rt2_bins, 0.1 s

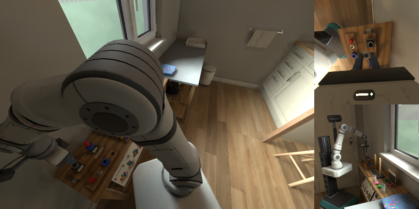R 230 445 161, 1 0 -100, 65 76 0, 23. Base. Camera -1 127 643, 65 -20 -73, -29 -96 0

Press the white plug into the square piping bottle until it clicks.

0 128 132 121 128 128 128 254 128 128 128
